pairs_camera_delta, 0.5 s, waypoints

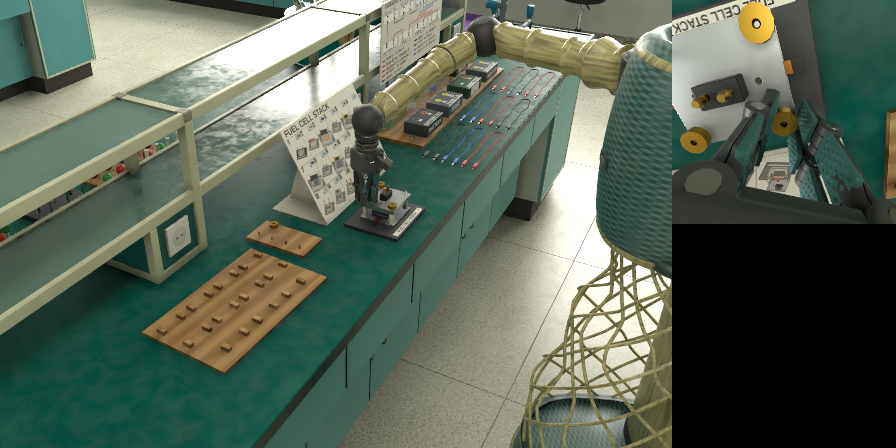R 86 -82 2026, 1 85 53, -87 27 -42, 21. Base. Camera 1934, 0 -85 -53

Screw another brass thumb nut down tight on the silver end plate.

position x=+0 y=-1 z=+0 rotation rx=+0.4 ry=+42.0 rz=+26.5 grip=-4 | base forward=+0 left=+0 turn_left=+0.0
